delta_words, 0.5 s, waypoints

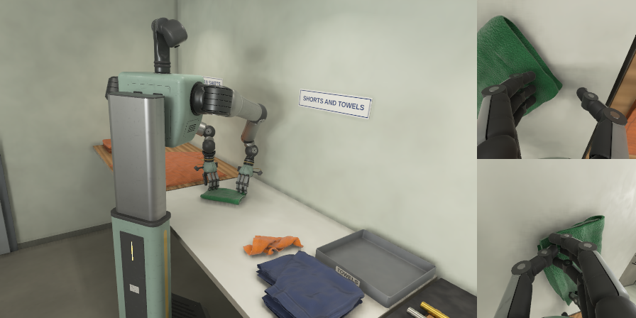R 54 684 1605, -19 90 -39, -41 -44 -80, 0, tips 0 -6 145, 23 -2 144, 0 11 148, -23 -2 144. L -137 685 1667, 4 100 -4, -55 5 83, 67, tips 0 43 145, 23 -42 147, 0 -41 146, -23 -42 147. Base. Camera 722, 1 30 95, 100 -5 0

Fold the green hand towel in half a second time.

R right 6 up 3 near 2 cw 4t500511494i500500499m500489496r500500500 L right 0 open 1t500500500i500500500m500500500r500500500 B500500500
